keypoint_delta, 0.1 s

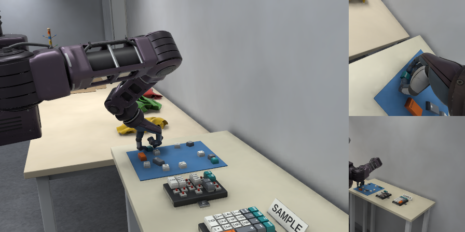R -93 425 1055, 0 100 0, 86 0 51, 11, tips 15 22 90, 15 56 92, 5 36 62, -8 34 55, -18 33 50. Base. Camera 428, -1 29 96, 100 4 0

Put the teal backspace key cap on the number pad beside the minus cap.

R500502500505500503494500497t500504500i500494499m500500500l500500500
